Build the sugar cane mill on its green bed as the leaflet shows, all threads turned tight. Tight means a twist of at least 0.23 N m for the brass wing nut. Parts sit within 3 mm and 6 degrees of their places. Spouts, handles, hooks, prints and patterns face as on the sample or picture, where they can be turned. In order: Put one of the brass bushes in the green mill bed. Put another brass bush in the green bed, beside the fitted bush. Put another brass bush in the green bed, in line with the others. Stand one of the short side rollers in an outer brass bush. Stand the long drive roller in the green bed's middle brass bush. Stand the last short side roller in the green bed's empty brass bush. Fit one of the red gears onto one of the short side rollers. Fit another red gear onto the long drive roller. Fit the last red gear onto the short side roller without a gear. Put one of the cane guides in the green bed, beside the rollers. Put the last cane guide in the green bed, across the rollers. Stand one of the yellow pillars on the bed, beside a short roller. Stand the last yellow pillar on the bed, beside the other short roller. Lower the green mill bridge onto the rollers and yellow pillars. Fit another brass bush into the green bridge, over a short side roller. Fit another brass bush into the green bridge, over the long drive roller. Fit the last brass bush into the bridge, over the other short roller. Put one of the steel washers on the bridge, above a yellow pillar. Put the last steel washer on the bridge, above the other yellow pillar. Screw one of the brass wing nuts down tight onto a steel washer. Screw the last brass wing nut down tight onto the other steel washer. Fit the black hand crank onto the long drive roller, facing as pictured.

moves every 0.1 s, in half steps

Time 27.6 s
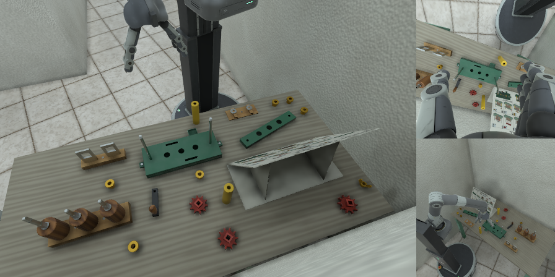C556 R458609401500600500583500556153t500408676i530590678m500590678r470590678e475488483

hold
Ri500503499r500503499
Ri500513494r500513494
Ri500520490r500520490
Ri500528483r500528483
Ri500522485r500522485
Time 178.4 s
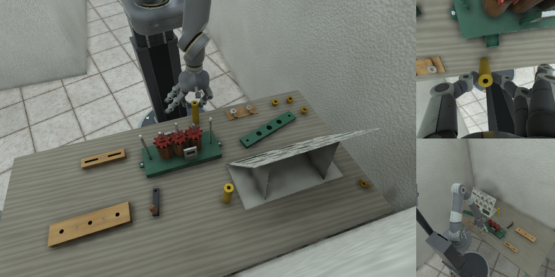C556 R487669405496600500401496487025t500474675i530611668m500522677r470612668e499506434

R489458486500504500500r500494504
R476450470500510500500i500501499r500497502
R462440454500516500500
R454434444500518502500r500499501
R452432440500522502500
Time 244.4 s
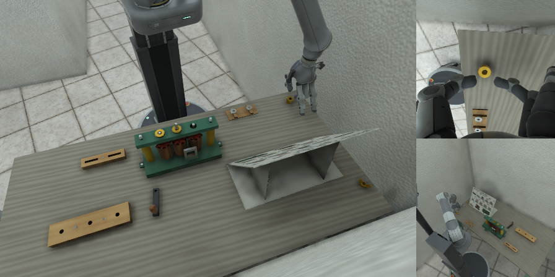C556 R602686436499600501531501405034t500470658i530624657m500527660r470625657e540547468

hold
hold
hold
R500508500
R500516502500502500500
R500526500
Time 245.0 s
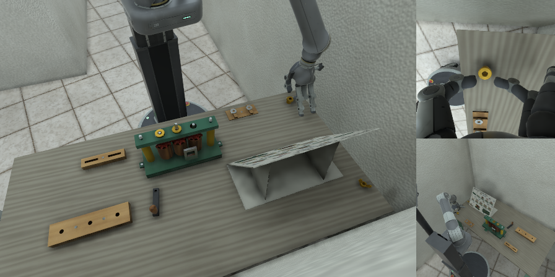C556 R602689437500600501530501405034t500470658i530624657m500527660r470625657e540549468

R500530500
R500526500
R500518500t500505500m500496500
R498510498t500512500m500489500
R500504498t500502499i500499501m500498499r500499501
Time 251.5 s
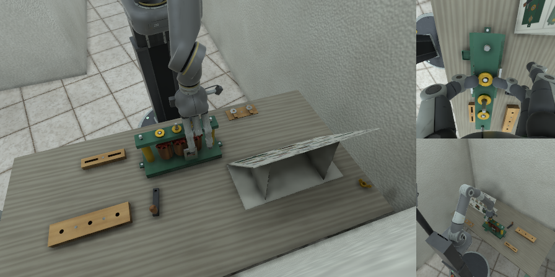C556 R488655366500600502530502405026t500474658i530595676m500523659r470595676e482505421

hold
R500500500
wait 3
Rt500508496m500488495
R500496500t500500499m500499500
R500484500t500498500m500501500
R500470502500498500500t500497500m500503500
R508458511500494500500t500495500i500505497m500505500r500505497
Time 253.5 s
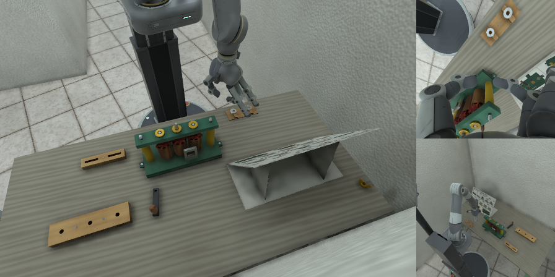C556 R515655400499600500584501446030t500472658i530624657m500525660r470620661e492499438

R556560566500474498500r500504496
R550572559500486498500r500504496
R543582551r500503497
R530588537
R519584523
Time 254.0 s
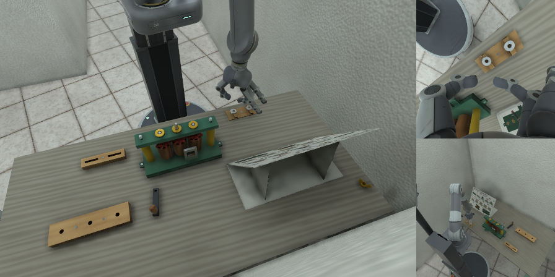C556 R530678417500600500592500462030t500472658i530624657m500525660r470619662e510514436

R508566511r500503497
R503542504r500503497
R500520500r500506495
R500504500500500500500r500507494
Rr500508493
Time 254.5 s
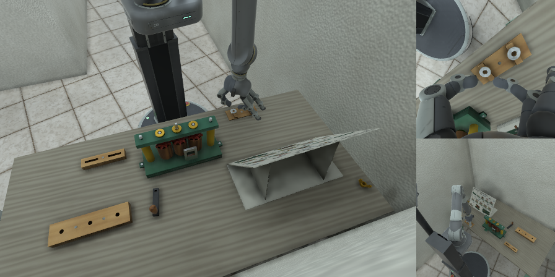C556 R531688418500600500592500462030t500472658i530624657m500525660r470622660e515522433

Rr500503497
hold
R500500498
hold
hold
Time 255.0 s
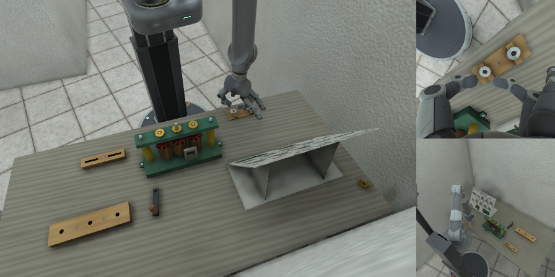C556 R531688418500600500592500462030t500472658i530624657m500525660r470624657e515522433

R500508500
R502518502
R502526502
R500530502
R498528500
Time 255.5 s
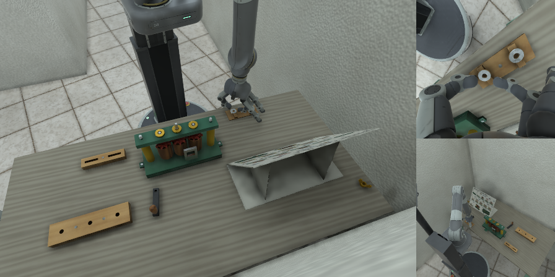C556 R531693419500600500592500462030t500472658i530624657m500525660r470624657e517527431

R500520500t500504499m500496500
R500510500t500512499m500489500
R500504500t500502499i500499501m500498499r500499501
Rt500498500i500501500m500499500r500501500
Rt500499499i500499501m500496498r500499501
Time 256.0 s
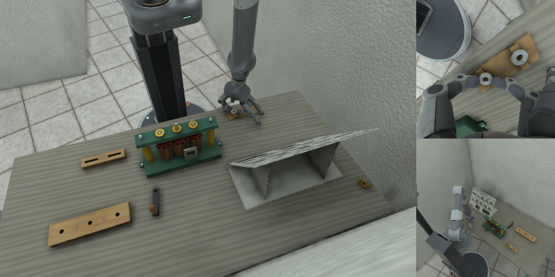C556 R532696418500600500592500462023t500476658i530624657m500521660r470625657e518530430

Rt500502499i500494505m500494498r500495504
Rt500505498i500493506m500492497r500491507
R500498500i500492506r500491507
R500486500i500492506m500492497r500494504
R498468500t500506497i500492506r500497502
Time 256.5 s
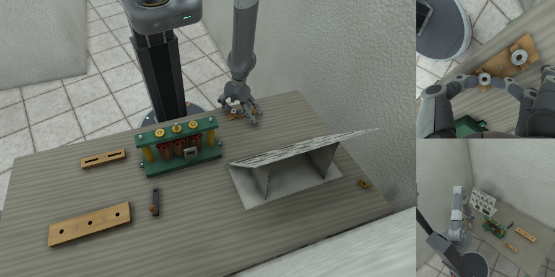C556 R532695418500600500592500462022t500475658i530615664m500520660r470609669e518529430

R498442498500504500500i500492505
R495422497500508500500i500492505r500502499
R491406494502512500500i500492505
R483398487502514500500i500492505
R473398479500518500500i500492505r500501499e444422546
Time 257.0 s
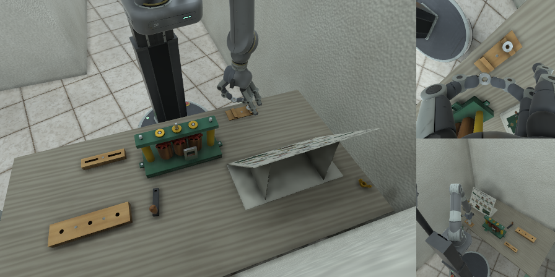C556 R529673417501600500589499454022t500475658i530603672m500520660r470608670e507510438

R466402474500518502500e444430546
R457410466500520502500
R444418456500522502500r500497502
R433432448500522502500
R426444443500522502500
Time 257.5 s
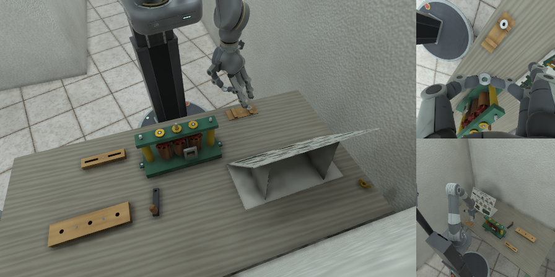C556 R516649407500600500578499438021t500475658i530598675m500520660r470606672e489493446

R421460440500524502500
R418472437500524502500
R416482435500522502500r500501499
R414490433500522502500
R414496433500524502500r500500499
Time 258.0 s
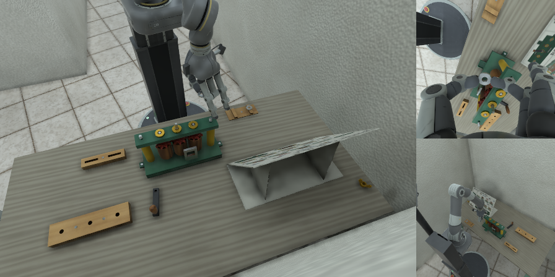C556 R495642391500600500565500424021t500475658i530598675m500520660r470605672e477490441

R412500434500524502500r500497501
R414500433498522500500r500495502
R414500435498522500500r500494503
R414502435500520502500r500493503e484518460
R414502433500518502500e484522458
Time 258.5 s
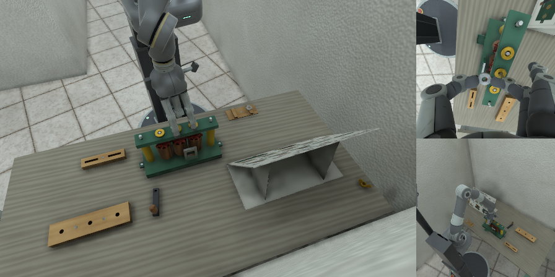C556 R469642371499600501545501411021t500475658i530598675m500520660r470598675e471494430

R414504433498518500500e477522456
R414504435498516500500
R421508442498514502500
R433512448498510502500
R457516466498506500500
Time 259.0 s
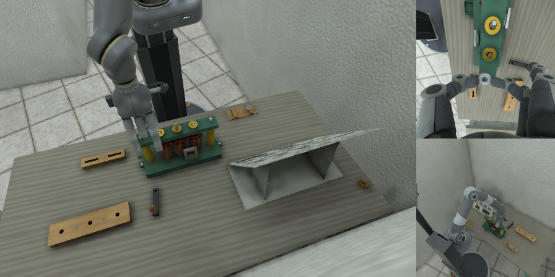C556 R448644356499600501532501405021t500475658i530598675m500520660r470595676e464501418

R476518482
R491510494
hold
R500500500
hold
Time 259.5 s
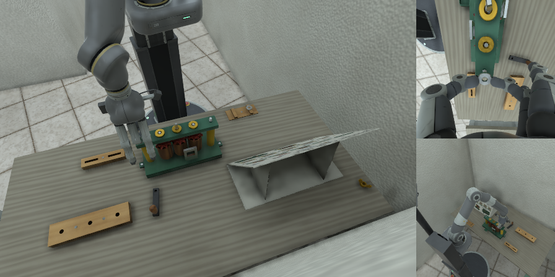C556 R443646352499600500531500405021t500475658i530598675m500520660r470595676e463503415

hold
hold
R500506502
R500514502
R500520502502500500500
R500518502
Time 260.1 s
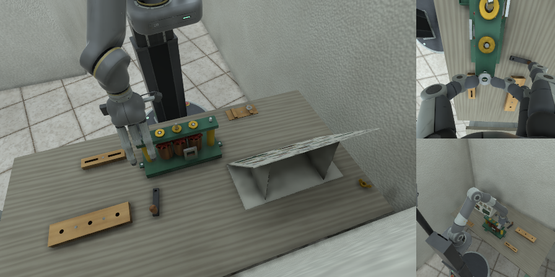C556 R443649352499600500531501405021t500475658i530598675m500520660r470595676e462505413

R500516502
R500516502
R500516500
R500520500
R500518500t500505498m500491496r500499501
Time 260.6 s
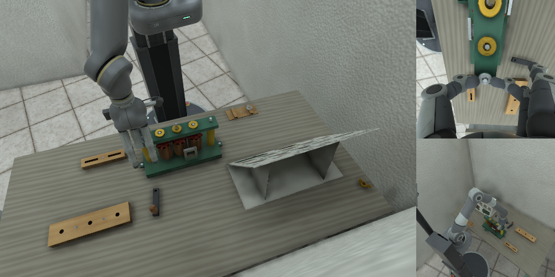C556 R443653352499600501531501405020t500476658i530598675m500519660r470595676e462508410

R500514500
hold
hold
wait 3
Rt500503499m500496498
R498496500t500499500m500499500
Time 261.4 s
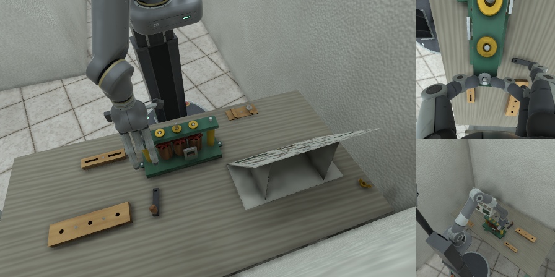C556 R443656352499600501531501405020t500476658i530598675m500519660r470595677e462509409

R498484500t500498500m500502500
R500468502t500497500m500503500
R509450506500496500500t500495500i500503498m500506500r500504498
R521438514500492500500t500498500i500515491r500516491
R544444528500486500500i500516490r500519489
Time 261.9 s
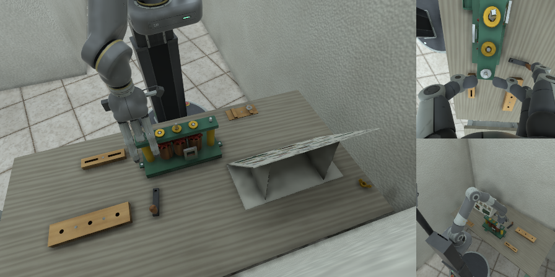C556 R446644354499600500535500406029t500472658i530606671m500524660r470604672e463502417

R566458544500482500500i500516489r500519488
R582476553500478500500i500513490r500515489
R589490560502474500500i500511492r500511491
R590502562502472500500i500507494r500507494
R589510560500472500500i500503497
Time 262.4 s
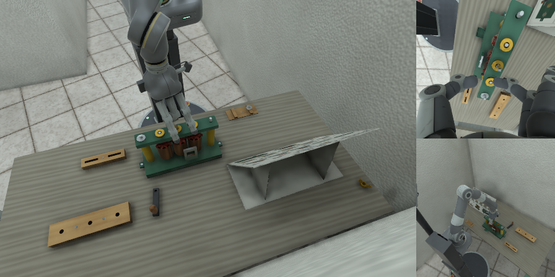C556 R470640370499600500556500417030t500472658i530622659m500525660r470623658e469493430

R592516562502470500500i500501499
R589518560502470500500r500501499
R589522560500468500500i500503497e537502521
R589522560500468498500i500504496e538504519
R587522560502470498500
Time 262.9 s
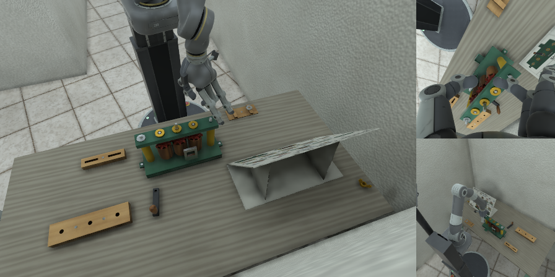C556 R492645385499600500576500435030t500472658i530621660m500525660r470624657e478493437

R587522558502472498500i500503497
R587524558500474500500
R589524560500474500500
R589526560500478498500i500503497
R587528558500482498500
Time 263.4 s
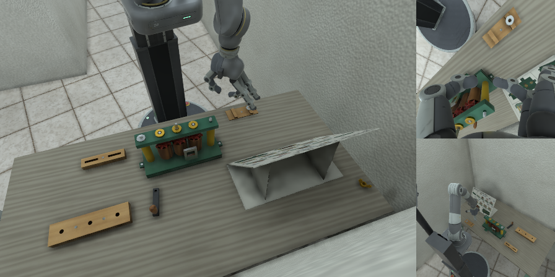C556 R517652402499600500590500456030t500472658i530619662m500525660r470624657e490496441

R585534557502488498500i500503497
R585540557502492498500i500503497
R580548554i500506494
R576556552i500507494
R568568546
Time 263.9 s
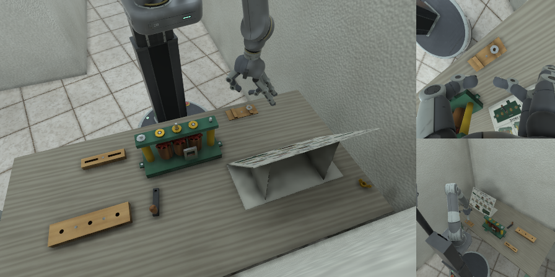C556 R541666418500600500593500462030t500472658i530621661m500525660r470624657e507506446

R561578539i500504497
R542584528i500503497
R526582517
R514564507
R505542503
